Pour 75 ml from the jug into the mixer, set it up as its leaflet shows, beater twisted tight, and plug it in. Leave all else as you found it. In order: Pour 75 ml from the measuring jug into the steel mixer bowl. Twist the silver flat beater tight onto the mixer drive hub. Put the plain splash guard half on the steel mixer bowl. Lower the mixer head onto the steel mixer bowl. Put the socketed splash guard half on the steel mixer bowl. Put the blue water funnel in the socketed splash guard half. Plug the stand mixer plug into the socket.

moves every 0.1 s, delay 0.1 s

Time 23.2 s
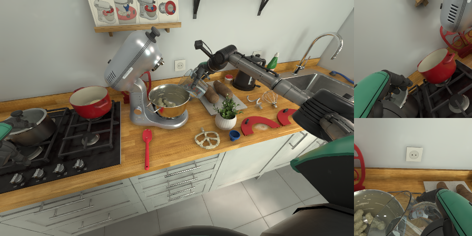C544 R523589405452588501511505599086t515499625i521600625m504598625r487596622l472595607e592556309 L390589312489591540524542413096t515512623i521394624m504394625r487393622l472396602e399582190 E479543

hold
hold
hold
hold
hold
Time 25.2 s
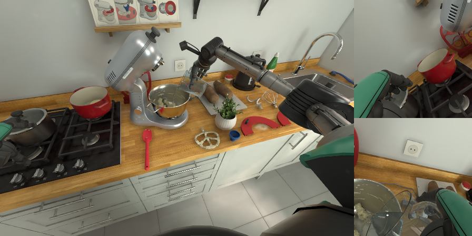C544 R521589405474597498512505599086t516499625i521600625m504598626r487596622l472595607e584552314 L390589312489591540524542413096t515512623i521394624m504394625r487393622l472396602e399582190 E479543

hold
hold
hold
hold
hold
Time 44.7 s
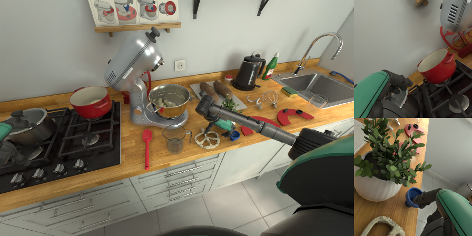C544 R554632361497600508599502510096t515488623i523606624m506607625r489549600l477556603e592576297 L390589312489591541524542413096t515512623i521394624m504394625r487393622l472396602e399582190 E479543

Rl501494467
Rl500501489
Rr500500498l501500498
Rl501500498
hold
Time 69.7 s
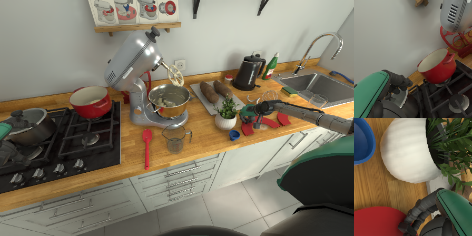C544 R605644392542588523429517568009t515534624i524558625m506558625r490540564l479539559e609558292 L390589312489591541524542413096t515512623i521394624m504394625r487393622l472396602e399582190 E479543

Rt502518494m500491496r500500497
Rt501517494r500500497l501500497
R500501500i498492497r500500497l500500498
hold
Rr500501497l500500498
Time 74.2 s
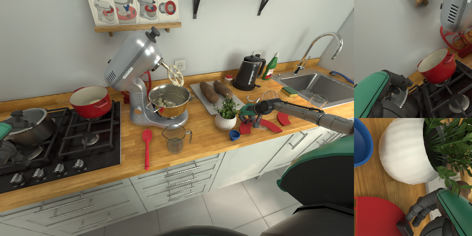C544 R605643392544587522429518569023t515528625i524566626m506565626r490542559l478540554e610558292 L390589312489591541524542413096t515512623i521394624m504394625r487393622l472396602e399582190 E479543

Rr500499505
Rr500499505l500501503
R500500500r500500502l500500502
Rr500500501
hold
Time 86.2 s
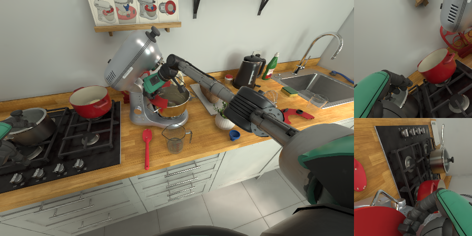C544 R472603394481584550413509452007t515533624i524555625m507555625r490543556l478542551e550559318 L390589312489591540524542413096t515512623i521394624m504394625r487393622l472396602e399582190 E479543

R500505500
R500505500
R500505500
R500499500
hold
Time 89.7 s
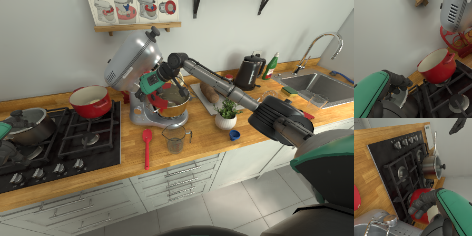C544 R474587376482581555408506461055t515512624i523581625m507582625r490540566l478539560e569564315 L390589312489591540524542413096t515512623i521394624m504394625r487393622l472396602e399582190 E479543

R502449496507518509500e516489501
R501445498507519510500
R501445501507520511500
R501447504508521511500
R502451507508522510500
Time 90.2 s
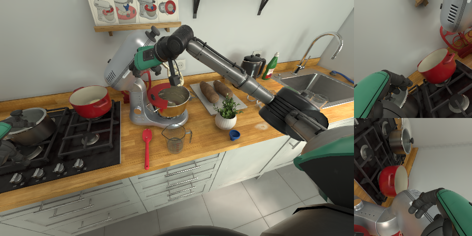C544 R475562377489572568401493492056t515511624i523582625m507582625r490540566l478539560e574559315 L390588312489591540524542413096t515512623i521394624m504394625r487393622l472396602e398582190 E479543

R502454509508522510500
R501458511508521511500
R502463514508521511500
R502467517508521511500
R501472520508521510500
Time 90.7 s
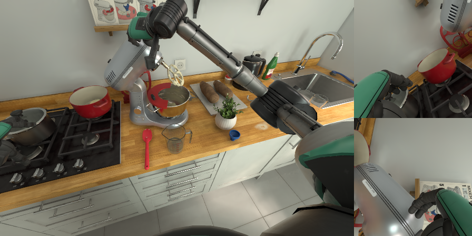C544 R476539383506561579408473528056t515511624i523582625m507582625r490540566l478539560e568555318 L390588312489591540524542413096t515512623i521394624m504394625r487393622l472396602e399582190 E479543

R500477521508521510500
R500483521508521509500
R499489519507518508500
R499494518506515507500
R501501519505511505500
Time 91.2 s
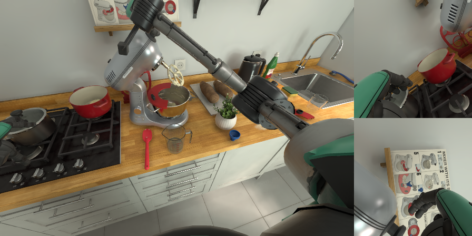C544 R477528394525553581429453553056t515511624i523582625m507582625r490540566l478539560e555553320 L390588312489591540524542413096t515512623i521394624m504394625r487393622l472396602e399582190 E479543

R504507520503508503500
R506511521
R507513521501501500500
R508512519
R507510515
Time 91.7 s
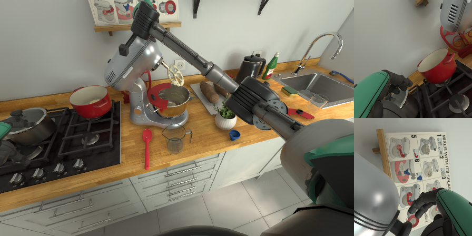C544 R480533405531552580437448558056t515511624i523582625m507582625r490540566l478539560e551554319 L390588312489591541524542413096t515512623i521394624m504394625r487393622l472396602e399582190 E479543

R504506509
hold
hold
hold
Rt500504500i500497500m500497500
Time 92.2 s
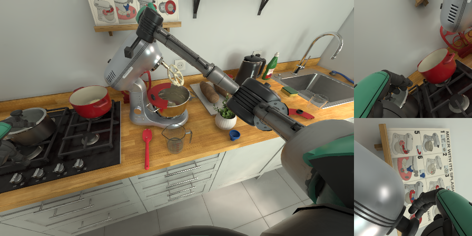C544 R481535408531551580437448557056t515511624i523582625m507582625r490540566l478539560e551555319 L390588312489591541524542413096t515512623i521394624m504394625r487393622l472396602e399582190 E479543

Rt500506500i500495500m500495500
Ri500495500m500495500
Rt500505500i500495500m500495500
Rt500504500i500495500m500495500
Rt500504500i500495500m500495500
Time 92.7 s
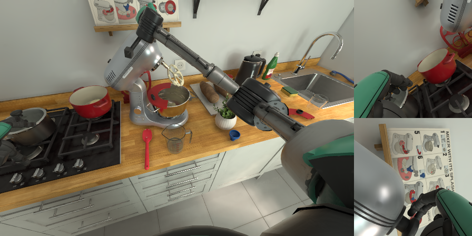C544 R481535408530551580437448557043t515518624i523575625m506576625r490540566l478539560e551555319 L390588312489591540524542413096t515512623i521394624m504394625r487393622l472396602e399582190 E479543

Rt500504500i500495500m500495500
Rt500504500i500495500m499500500
Rt500499500i500495500
Rt500499500i500495500
Rt500507499i500498500m500496499
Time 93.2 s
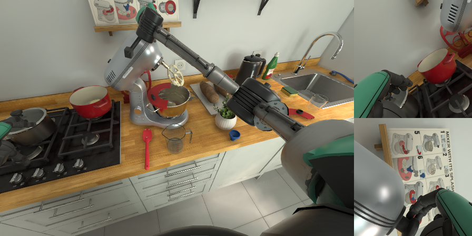C544 R481535408530551580437448557037t515520625i524569625m506574626r490540566l478539560e551555319 L390588312489591541524542413096t515512623i521394624m504394625r487393622l472396602e399582190 E479543

Rt501519496i499493498m500491497r500501498l501501498
Rt502520495m500491497r500500497
Rt502521494i499491497m500490497r500500497l501501497
Rt502521494m500489497r500500497
Rt502524493i498489497m500487496r500500497l500500498
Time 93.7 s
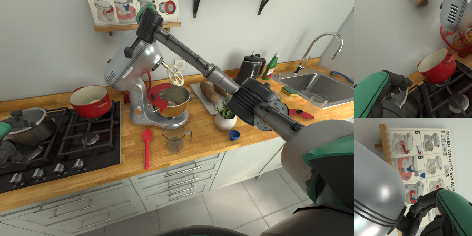C544 R481535408530551580436448557032t515523624i524567625m506573625r490540563l479540557e551555319 L390588312489591540524542413096t515512623i521394624m504394625r487393622l472396602e399582190 E479543

Rt502522494i498490497m500488496r500500497l500500498
Rt502521495i498491498m500489497r500500497l500500498
Rt502524493i499490497m500488496l500501498
R500498499t503527492i499488497m500486496r500501497l500501498
Rt503530490i498487496m500485495l500501498
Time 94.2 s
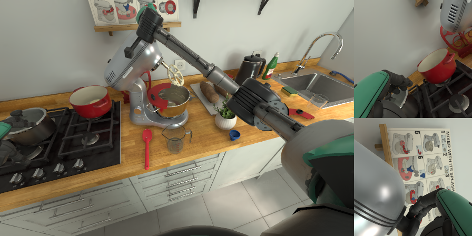C544 R481535408531551580436448557032t515523624i524567625m506572625r490540559l478541554e552555319 L390588312489591540524542413096t515512623i521394624m504394625r487393622l472396602e399582190 E479543

Rt502523493i498491497m500489496r500501498l500501498
Rt502521494i498492498m500490497r500501498l500501498
Rt502524493i498490497m500488496
Rt502528492i498489497m500487496r500501499
R506501498500501503500t503530490i498487496m500485495r499502500
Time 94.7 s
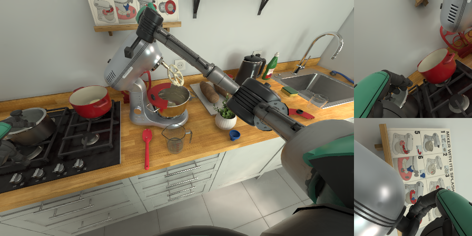C544 R481535408530551580436448557032t515523624i524567625m506572625r490542556l478542551e551555319 L390588312489591540524542413096t515512623i521394624m504394625r487393622l472396602e399582190 E479543

R515506498501501507500
R525513498501501510500m499483494e526514495
R533519498500501512500t503527491i498485495
R536522499500501514500
R534524499500501514500
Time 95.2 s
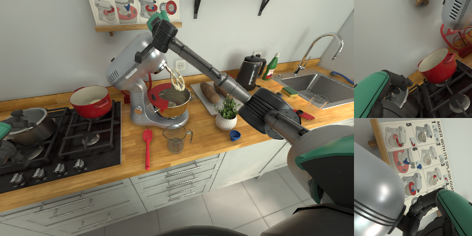C544 R490541407522555581445438557031t514525624i524568625m506574625r489543556l478542551e561560317 L390589312489591541524542413096t515512623i521394624m504394625r487393622l472396602e399582190 E479543

R531525499500501513500
R529525499500501513500
R528527499499501513500
R527529499499501514500
R526530499500500514500
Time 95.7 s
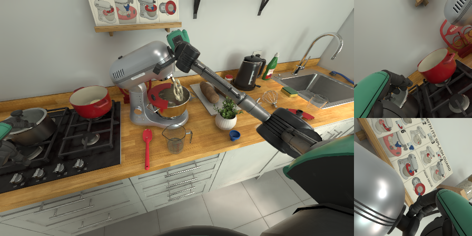C544 R504554407508558581462427557031t515525624i525568625m506574625r489543556l478542551e575571310 L390589312489591540524542413096t515512623i521394624m504394625r487393622l472396602e399582190 E479543

R524532499500500513500e520515482
R521531499500501512500
R518529499499501511500
R515525499499501510500
R511520499500501508500
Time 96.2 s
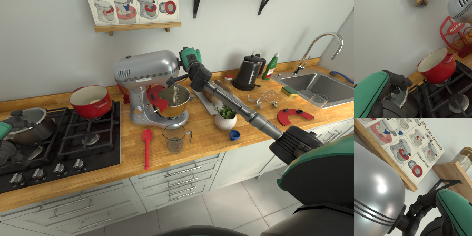C544 R513568407495559581479420557031t515525624i525568625m506574625r489543556l478542551e583579300 L390589312489591540524542413096t515512623i521394624m504394625r487393622l472396602e399582190 E479543

R509516499500500506500
R507512499499500504500
R505511499499501503500
R505510499500501503500
R505511500499500503500
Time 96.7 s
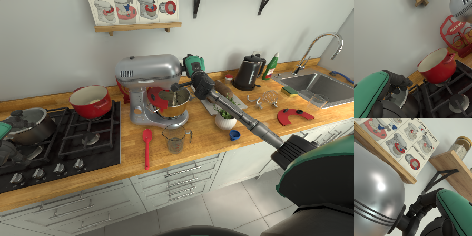C544 R516574407490557581487418556031t515525624i525568625m506574625r489543556l478542551e584583296 L390589312489591541524542413096t515512623i521394624m504394625r487393622l472396602e399582190 E479543

R505512500499500503500
R505513500499501503500
R505514500499501503500
R505514500499500503500t504526491i497483495
R505515500499500503500
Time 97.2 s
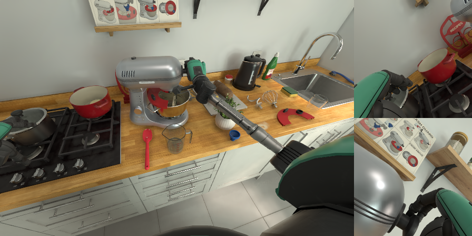C544 R517578407486556582492417556028t516529623i526571625m504573625r489543556l478542551e584586293 L390589312489591541524542413096t515512623i521394624m504394625r487393622l472396602e399582191 E479543

R505516501498501503500t502522493i495478494
R505516501498501503500e501503495
R505516501499500503500t501518494i494478494m502494498
R506517502498500503500i495478494m501500500
R505517502
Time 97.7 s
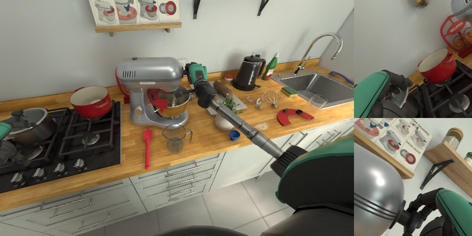C544 R518581407483555582496417555020t517534622i527576626m505562622r489543556l478542551e584588292 L390589312489591541524542413096t515512623i521394624m504394625r487393622l472396602e399582191 E479543

R504513503t501515494i494476494
R504511503498501500500i494473493m501498500
Rt501513495
Ri494474494
Rm501499501
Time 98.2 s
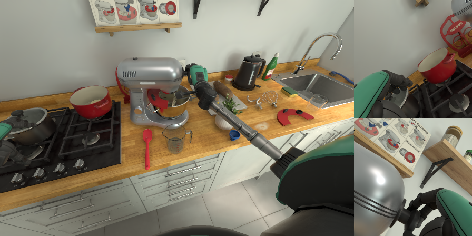C544 R519582407482555582497417555020t517536622i528578626m505563622r489543556l478542551e583589291 L390589312489591541524542413096t515512623i521394624m504394625r487393622l472396602e399582191 E479543

hold
R504511503
R503513503
R503514503
R503516503
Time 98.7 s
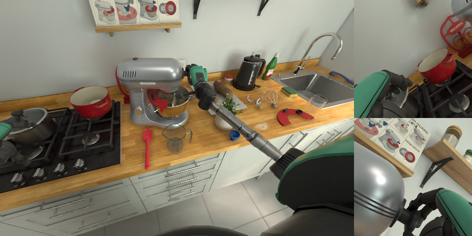C544 R519583407482554582498416555020t517536622i528578626m505563622r489543556l478542551e583589291 L390589312489591541524542413096t515512623i521394624m504394625r487393622l472396602e399582191 E479543

Rt500512495i493473493
hold
R503514504
hold
hold
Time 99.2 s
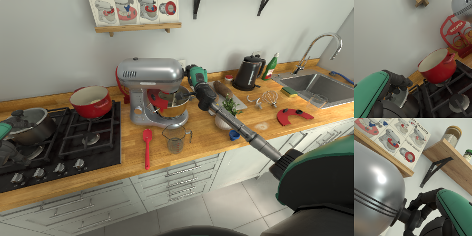C544 R519583407482554582498416555019t517537621i527579626m505564622r489543556l478542551e583590290 L390589312489591541524542413096t515512623i521394624m504394625r487393622l472396602e399582191 E479543

hold
hold
Rt500510496m502499501
hold
hold
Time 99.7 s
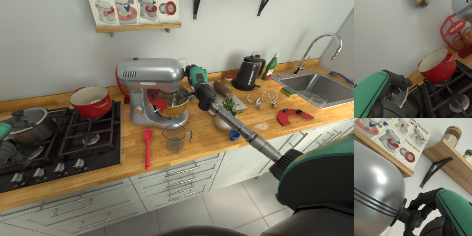C544 R519583407482554582498416554019t517537621i527579626m505564622r489543556l478542551e583590290 L390589312489591541524542413096t515512623i521394624m504394625r487393622l472396602e399582191 E479543

Rm502500501
hold
hold
hold
hold
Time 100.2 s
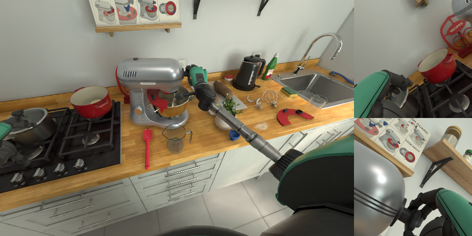C544 R519583407482554582498416555019t517537621i527579626m505564623r489543556l478542551e583590290 L390589312489591541524542413096t515512623i521394624m504394625r487393622l472396602e399582191 E479543

hold
Rt499509497
hold
Rt499508497i494475495
R503512504t500503499i497490499m501500501
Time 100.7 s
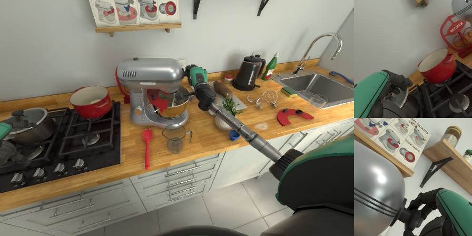C544 R519583407482554582498416555020t517537621i527579626m505564623r489543556l478542551e583590290 L390589312489591541524542413096t515512623i521394624m504394625r487393622l472396602e399582191 E479543

R503510504t500499500i500501500m500501500
R503508504m500501500
R502504503t500497500i499500500m500502500
R502500501t500497500i499499500m500503500
R502497499t500494501i498502500m500506501
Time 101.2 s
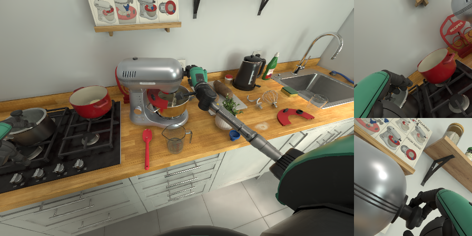C544 R519585407482556581497417556024t517536621i529584626m505565623r489543556l478542551e583589290 L390589312489591540524542413096t515512623i521394624m504394625r487393622l472396602e399582190 E479543

R503493494t499483503i497506500m500515502r500500503l500499501
R505489487t499478503i497510499m501521502r500498506l501498505
R507484477t499481502i496508499m501514502r501497507l500498504
R508480469i495504499m501505500r500499504l501498506e526491489
R511488473496495498500t499495500i498498500r500500502e536480492
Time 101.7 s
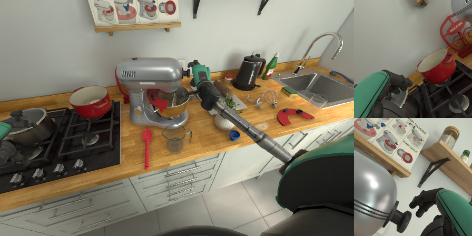C544 R521579400483556581498418557062t515513625i525594625m506586625r490541562l478540555e588588288 L390589312489591540524542413096t515512623i521394624m504394625r487393622l472396602e399582190 E479543

R515501482491489495500i500494500m500499500r500500502l501500504
R518511489487485493500i501493501r500499503
R520514492485483493500i500494500r500500502l500500501
R519514493485484493500i500495500r500499501
R516511494488487494500i500497500
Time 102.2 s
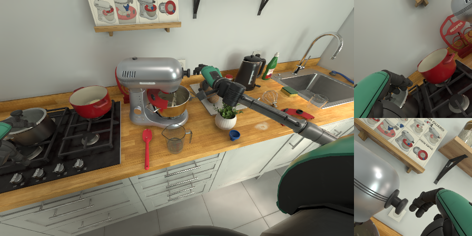C544 R530583390472574561473433569061t515510625i523585625m506584625r490541566l478539560e612563286 L390588312489591541524542413096t515512623i521394624m504394625r487393622l472396602e398582190 E479543

R512508496491490496500
R509506497493493497500
R506503498496496498500
hold
R501500500
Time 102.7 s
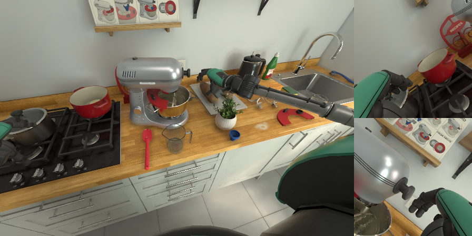C544 R534586389470581550462442572060t515510625i524584626m506584625r490540566l478539559e616552286 L390589312489591541524542413096t515512623i521394624m504394625r487393622l472396602e399582190 E479543

hold
hold
hold
hold
R499500500
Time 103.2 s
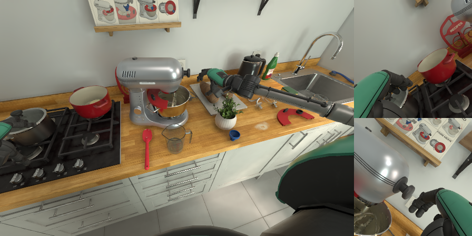C544 R534586389470581550462442572060t515510625i524584626m506584625r490540566l478539559e616552286 L390589312489591541524542413096t515512623i521394624m504394625r487393622l472396602e399582190 E479543

hold
hold
hold
R500500500
hold
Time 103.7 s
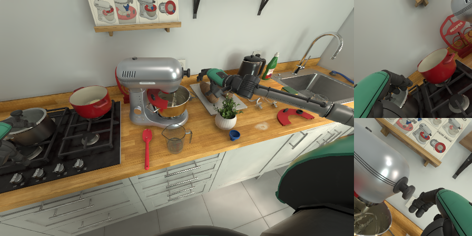C544 R534586389470581550462442572060t515510625i524584626m506584625r490540566l478539559e616552286 L390589312489591541524542413096t515512623i521394624m504394625r487393622l472396602e399582190 E479543

B500498500
B500494500
B499489500
B499484500
B499479500
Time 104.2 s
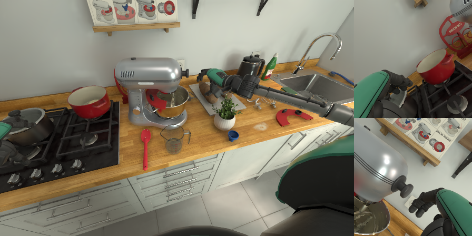C544 R534586389470581550462442572060t515510625i524584626m506584625r490540566l478539559e616552286 L390589312489591541524542413096t515512623i521394624m504394625r487393622l472396602e399582190 E479543

B498475500
B498471499
B498468499
B498464500
B497460500
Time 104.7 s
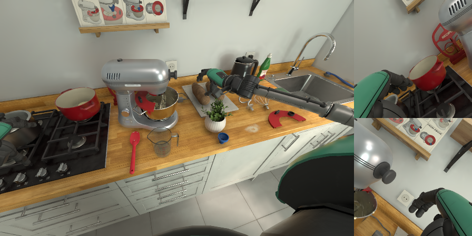C544 R534586389470581550462442572060t515510625i524584626m506584625r490540566l478539559e616552286 L390589312489591541524542413096t515512623i521394624m504394625r487393622l472396602e399582190 E479543

B497456499
B497453499
B497451500
B497449500
B497447499
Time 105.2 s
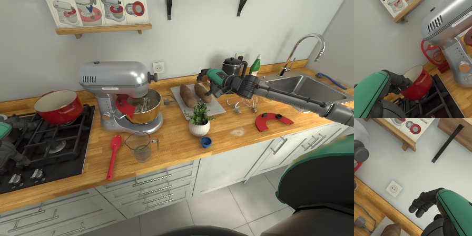C544 R534586389470581550462442572060t515510625i524584626m506584625r490540566l478539559e613552285 L390589312489591541524542413096t515512623i521394624m504394625r487393622l472396602e396582189 E479543

B496445499
B496444499
B496443499
B496442499
B496442500
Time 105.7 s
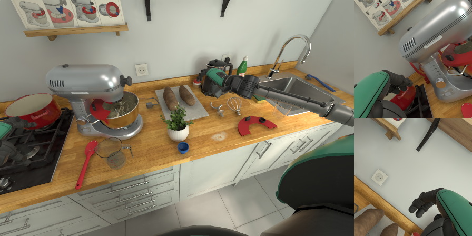C544 R534586389470581550462442572060t515510625i524584626m506584625r490540566l478539559e613552285 L390589312489591541524542413096t515512623i521394624m504394625r487393622l472396602e396582189 E479543

B497443500
B497444499
B496444499
B496446499
B497448499
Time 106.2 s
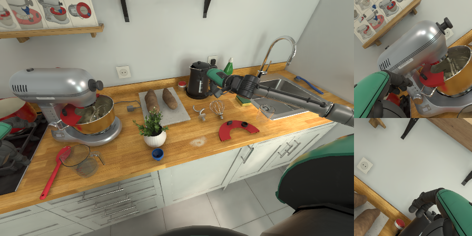C544 R534586389470581550462442572060t515510625i524584626m506584625r490540566l478539559e613552285 L390589312489591540524542412096t515512623i521394624m504394625r487393622l472396602e396582189 E479543

B497450499
B497453500
B497456500
B497459500
B497462499
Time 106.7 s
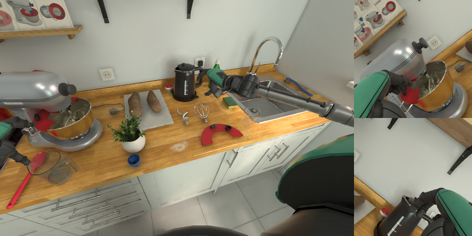C544 R534586389470581550462442572060t515510625i524584626m506584625r490540566l478539559e613552285 L390589312489591540524542413096t515512623i521394624m504394625r487393622l472396602e396582189 E479543

B498466499
B498470500
B499474500
B499478500
B499483500
